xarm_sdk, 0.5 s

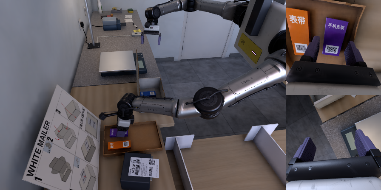R 558 -266 252, 6 42 -91, 99 -14 0, 94. L 720 255 39, 25 2 -97, 7 -100 0, 61. Camera 615 823 741, 0 -76 -65, -100 1 0
right.set_servo_cartesian([558.1, -266.3, 252.5, 179.9, -25.0, 81.8])
right.set_gripper_position(850)
left.set_servo_cartesian([720.3, 255.0, 38.9, -179.9, -14.7, 4.3])
left.set_gripper_position(551)

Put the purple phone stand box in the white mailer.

right.set_servo_cartesian([557.9, -266.2, 252.4, 179.9, -25.1, 81.8])
left.set_servo_cartesian([721.8, 255.1, 22.2, -179.9, -15.0, 4.3])
